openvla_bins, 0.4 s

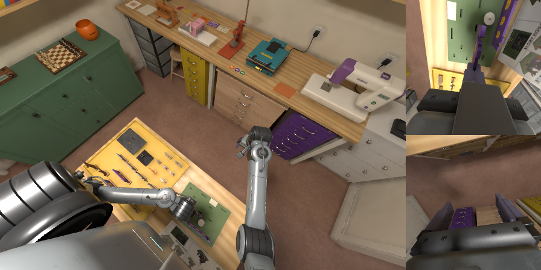R 223 87 775, 0 41 91, -78 -57 26, 94. L -75 367 763, 0 40 92, -58 74 -33, 5. Base. Head 39 66. Camera 1054, 0 -41 -91

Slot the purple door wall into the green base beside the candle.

128 128 128 128 128 128 255 182 171 142 127 127 126 0 128 128 128 128 128
